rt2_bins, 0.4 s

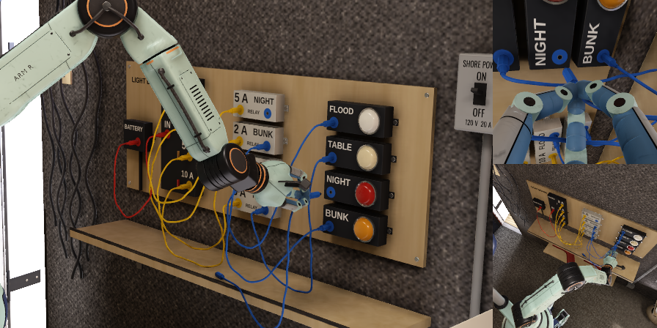R 637 -146 230, 91 26 -34, -41 30 -86, 0, tips 0 -3 147, 6 4 149, -5 5 149. Base. Camera -324 -1474 583, 52 84 -18, 85 -52 2

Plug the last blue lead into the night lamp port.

0 128 128 128 128 128 128 148 128 130 125 126 127 123 130 127 124 128 128 128
